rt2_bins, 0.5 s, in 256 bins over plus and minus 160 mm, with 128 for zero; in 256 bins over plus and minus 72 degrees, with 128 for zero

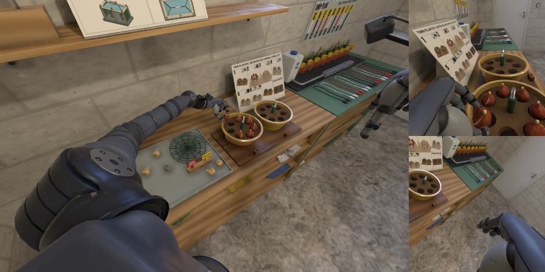R 553 -27 462, 0 0 -100, 100 0 0, 96, tips 15 -12 123, 21 106 124, 4 106 125, -13 107 122, -28 104 102. L 652 419 149, 24 -54 -81, -97 -16 -17, 19, tips 15 -24 124, 16 -70 125, 7 -45 63, -10 -42 56, -22 -41 51. Base. Head 43 47. Camera 108 55 698, 49 46 -74, 68 -73 0

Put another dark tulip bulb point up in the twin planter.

0 128 128 128 128 128 128 0 128 128 128 128 128 128 128 128 128 128 128 128 128 128 128 148 116 107 117 140 146 245 128 128 128 128 128 128 128 128 128 128 128 128 128 128 128 128 128 128 128 128
